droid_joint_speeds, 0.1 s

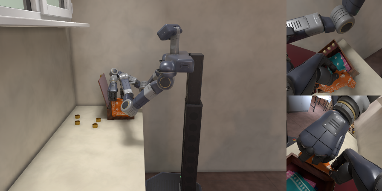R joints 30 53 -41 75 75 -105 -69, 500 -144 978, 0 2 -100, -14 99 2, 0, tips 16 31 123, 21 46 124, 4 45 125, -12 47 122, -28 85 110. L joints -5 53 -54 86 54 -79 -13, 401 -161 978, 0 0 -100, -14 99 0, 0, tips 15 -36 124, 21 -50 126, 9 -51 126, -12 -47 122, -28 -49 110. Torso joints 615. Base. Camera 69 1541 1542, 11 -95 -29, -99 -12 0

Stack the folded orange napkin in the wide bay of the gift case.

[0.18, -0.03, 0.02, -0.22, -0.06, -0.05, -0.37, 1.00, 0.000, 0.000, 0.000, 0.000, 0.000, 0.000, 0.000, 0.000, 0.000, 0.000, 0.000, 0.000, 0.000, 0.000, 0.000, -0.35, 0.07, 0.01, -0.46, -0.07, 0.29, -0.03, 1.00, 0.000, 0.000, 0.000, 0.000, 0.000, 0.000, 0.000, 0.000, 0.000, 0.000, 0.000, 0.000, 0.000, 0.000, 0.000, 0.000, 0.000, 0.000, 0.00]
